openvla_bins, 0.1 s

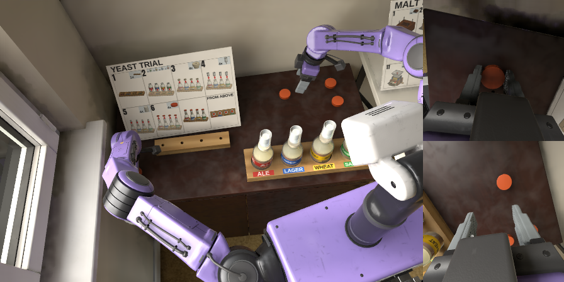R 306 -205 1269, -9 45 89, 16 -88 45, 64. L -274 108 1312, -7 47 88, -8 -88 47, 40. Base. Camera 1193, -11 -46 -88

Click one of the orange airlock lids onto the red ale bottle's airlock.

121 126 141 129 135 139 173 128 126 124 128 128 128 83 128 128 128
